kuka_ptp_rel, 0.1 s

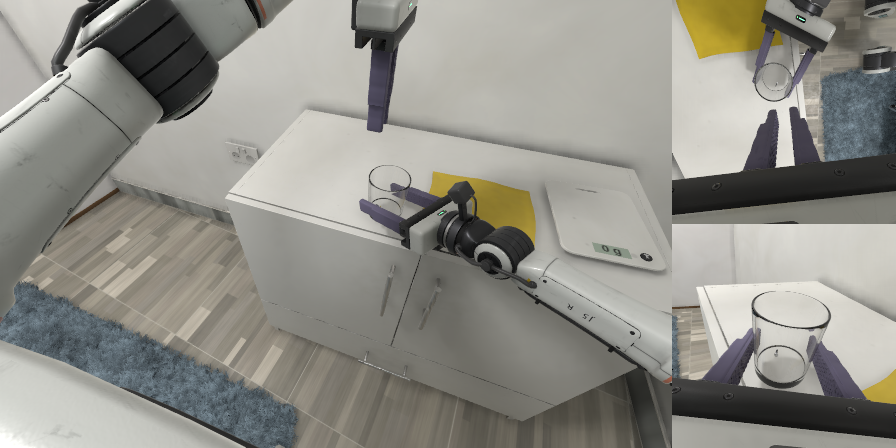R joints 59 22 -81 79 -117 8 -1, 615 106 783, 52 80 -29, 84 -54 0, 74. L joints 97 10 -66 48 78 -113 -53, 590 125 966, 1 0 -100, -100 1 -1, 17. Torso joints 238. Camera 145 28 1206, 64 24 -73, 35 -94 0

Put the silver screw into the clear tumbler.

R: PTP_REL {A1 0.74, A2 -0.21, A3 -1.50, A4 -0.84, A5 1.26, A6 -1.17, A7 -0.35}
R: GRIP(64.3)
L: PTP_REL {A1 1.14, A2 2.46, A3 -2.43, A4 1.77, A5 2.77, A6 0.62, A7 -0.10}
L: GRIP(57.0)
SET_torso({t1 -1.3})
